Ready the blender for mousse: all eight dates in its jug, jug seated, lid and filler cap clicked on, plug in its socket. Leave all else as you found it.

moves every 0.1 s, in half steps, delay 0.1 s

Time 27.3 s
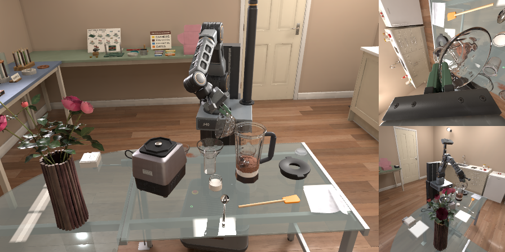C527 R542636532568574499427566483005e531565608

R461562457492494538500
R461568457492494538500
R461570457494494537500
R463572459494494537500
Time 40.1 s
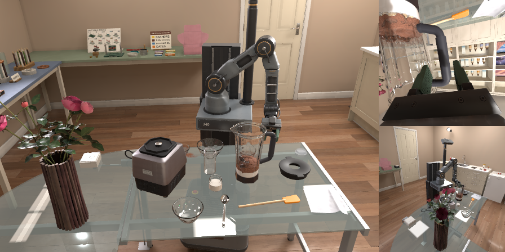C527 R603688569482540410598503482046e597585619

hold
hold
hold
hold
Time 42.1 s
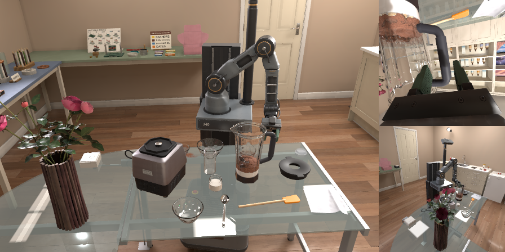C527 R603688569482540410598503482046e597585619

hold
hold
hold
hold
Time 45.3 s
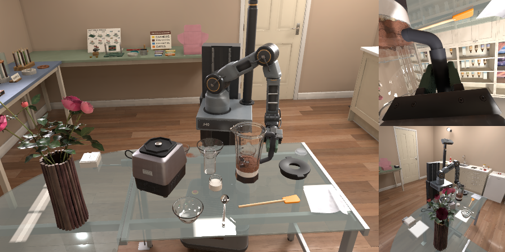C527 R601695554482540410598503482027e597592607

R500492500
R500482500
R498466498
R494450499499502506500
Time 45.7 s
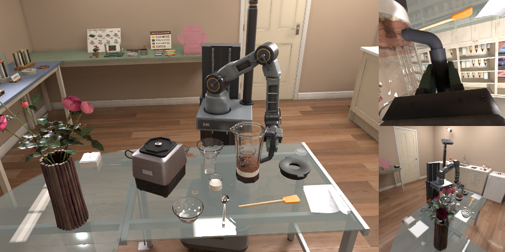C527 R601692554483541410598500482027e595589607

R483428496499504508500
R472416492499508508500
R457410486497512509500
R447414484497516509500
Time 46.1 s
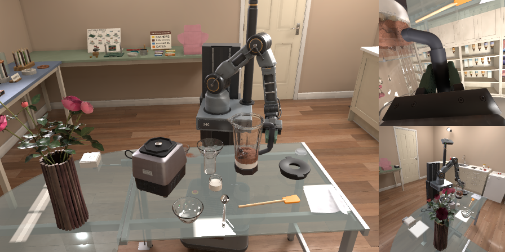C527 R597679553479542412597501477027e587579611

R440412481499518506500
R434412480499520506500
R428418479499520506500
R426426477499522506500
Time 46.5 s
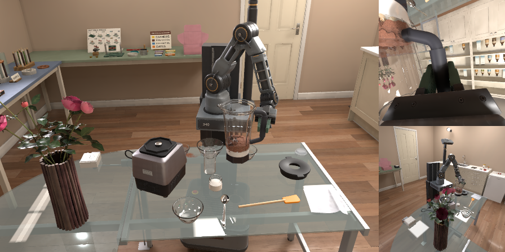C527 R582660548465542416593501462027e568565617

R419432476499524506500
R413432475499526508500
R412434477499526508500
R413434477499526508500
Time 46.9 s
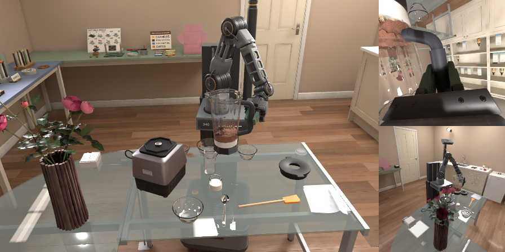C527 R566649543453542422586501448027e558561621

R411436475499526508500
R411434473501526508500
R409438475501526506500
R412446479501526506500
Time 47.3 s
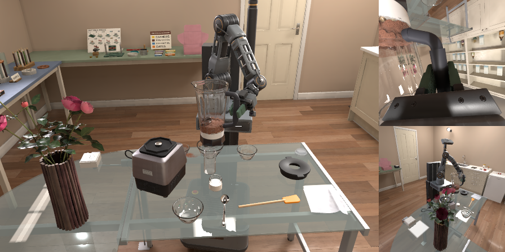C527 R548636538439542433574501433027e549559626

R406460478501526508500
R399472477503528508500
R396486480503528508500
R396494482503528506500
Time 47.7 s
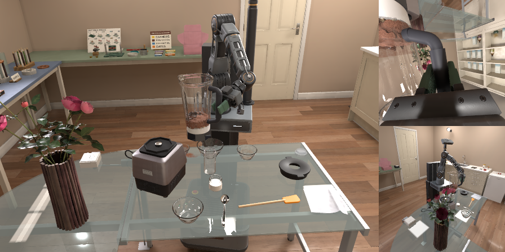C527 R527630534427541445560500420027e545558627

R394498482505528505500
R390500481505530507500
R390500482505530507500
R396500482505528507500
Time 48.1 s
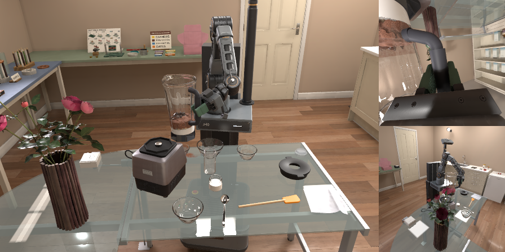C527 R505630530418541461543500410027e543560619

R394498482505528505500
R394500482507528505500
R402498483507526505500
R421498486507522505500
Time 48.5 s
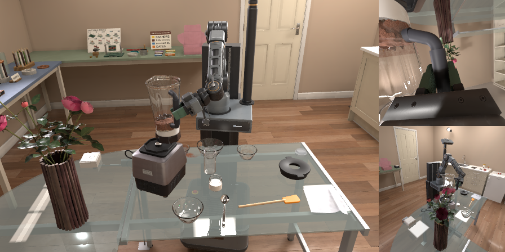C527 R482631526412542479524501403027e537564609

R444496490505516505500
R465496493505510505500
R483496496
hold
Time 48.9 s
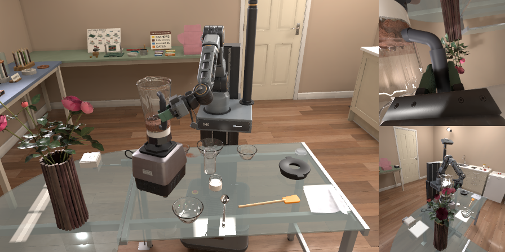C527 R471631524409541488513500401027e532568601

R502494500507500503500
R502494502509500503500
R502496502511500504500
R502496502
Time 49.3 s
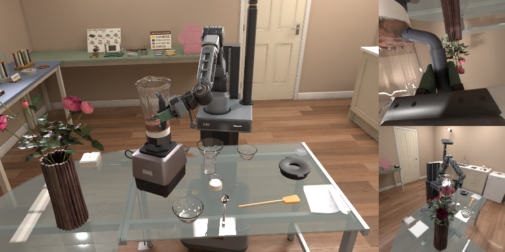C527 R471631524409541489513502401027e532568601

R502494500509500505500
R502494502
R502496502509500503500
hold
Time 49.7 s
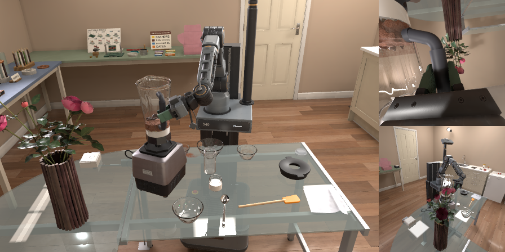C527 R471632524409540489513503401027e532568601

R500494502509500505500
hold
hold
hold
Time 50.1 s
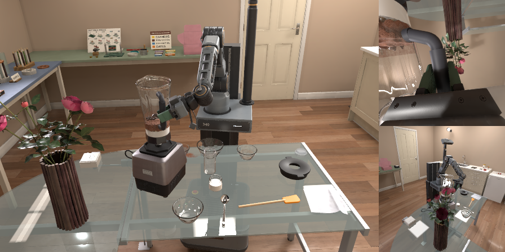C527 R471632524409540489513504401027e532568601

hold
hold
hold
hold
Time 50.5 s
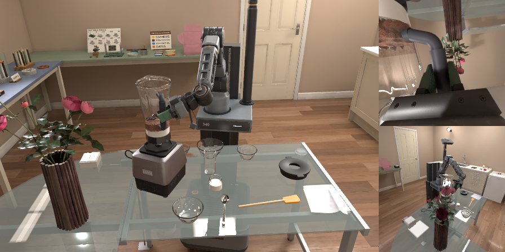C527 R471632524409540489513503401027e532568601

hold
hold
hold
hold
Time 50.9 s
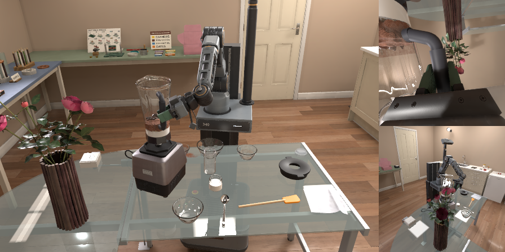C527 R471632524409540489513503401027e532568601

hold
hold
hold
hold
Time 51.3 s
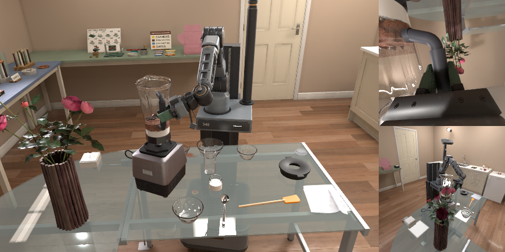C527 R471632524409540489513503401027e532568601

hold
hold
hold
hold
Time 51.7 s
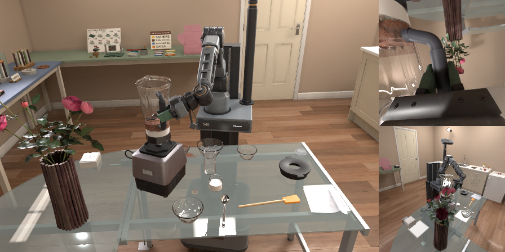C527 R471632524409540489513503401027e532568601

hold
hold
hold
hold
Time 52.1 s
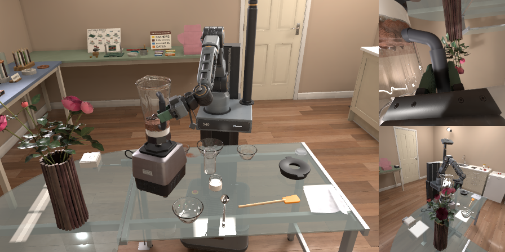C527 R471632524409540489513503401027e532568601

hold
hold
hold
hold
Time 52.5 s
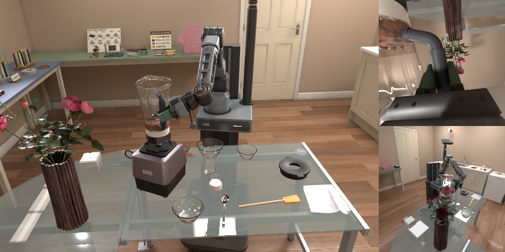C527 R471632524409540489513503401027e532568601

hold
hold
hold
hold
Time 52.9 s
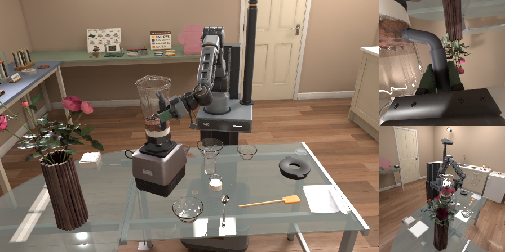C527 R471632524409540489513503401027e532568601

hold
hold
hold
hold
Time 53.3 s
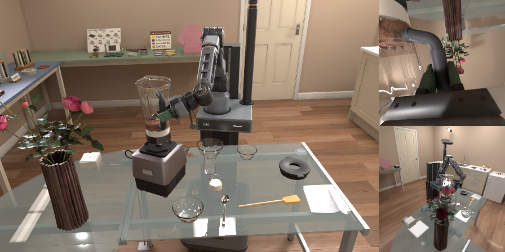C527 R471632524409540489513503401027e532568601

hold
hold
hold
R505496503507496503500
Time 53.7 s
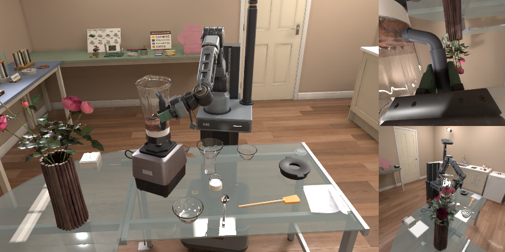C527 R471632524409540489513503401027e532568601

R509496505507492503500
R515496508509484503500
R522496509509478503500
R526498512509472503500
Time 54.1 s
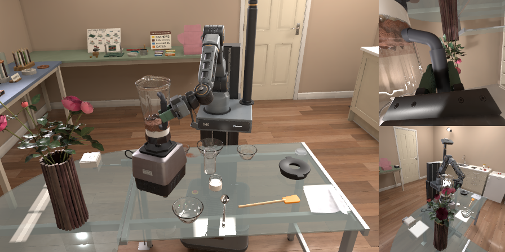C527 R473632525411540480524504403027e533566605

R530498514507466503500
R529498516507464503500
R527498520507464503500
R525498520509466503500
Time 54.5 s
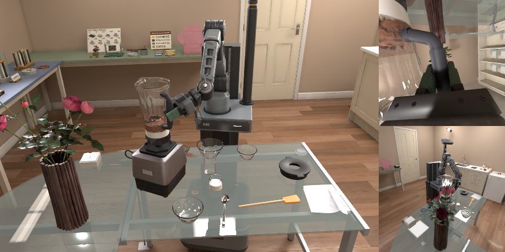C527 R478632527418541460545503411027e535562612

R524498523507468503500
R524498525507466505500
R522498527507464505500
R518498524507468505500
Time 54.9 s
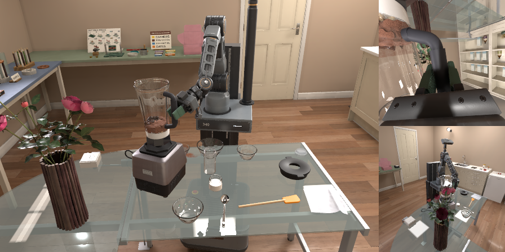C527 R483633531431542441566503425027e536559623

R515498520505474507500
R510498515505482507500
R506498511505488507500
R501496508
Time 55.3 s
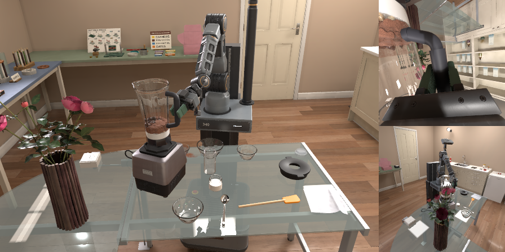C527 R486633534443543430579503438027e537558630

R499496504502500510500
hold
R500496502
R501496504501498508500
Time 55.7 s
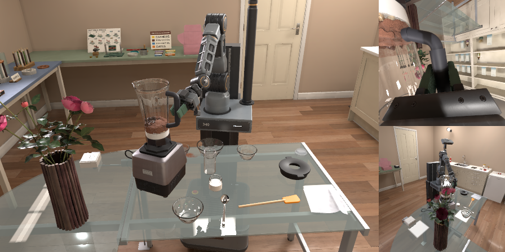C527 R486634535443542429579504439027e537558630

hold
R498494502501500508500
hold
hold
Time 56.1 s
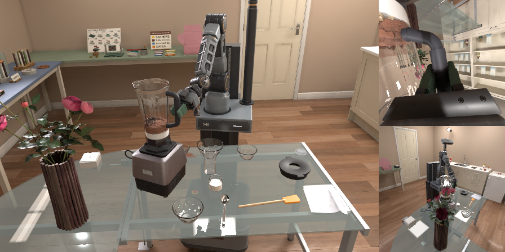C527 R486634535443541429579503439027e537558631

hold
hold
hold
hold
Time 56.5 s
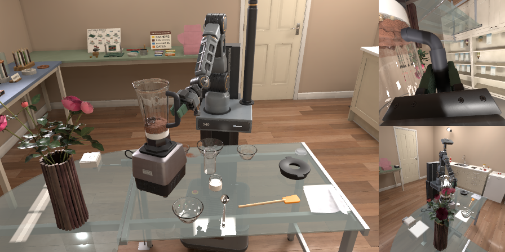C527 R486634535443541429579503439027e537558630

hold
hold
hold
hold
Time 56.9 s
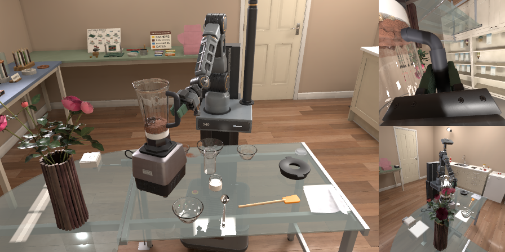C527 R486634535443541429579503439027e537558630

hold
hold
hold
hold
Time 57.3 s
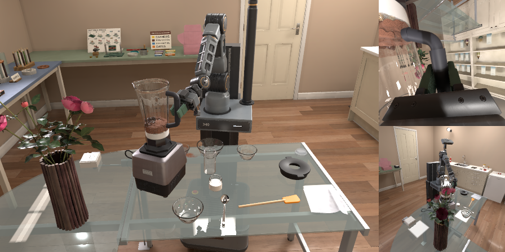C527 R486634535443541429579503439027e537558630

hold
hold
hold
hold
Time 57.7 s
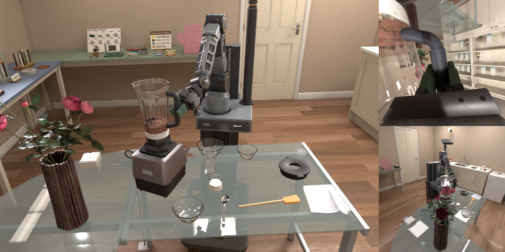C527 R486634535443541429579503439027e537558630

hold
hold
hold
hold
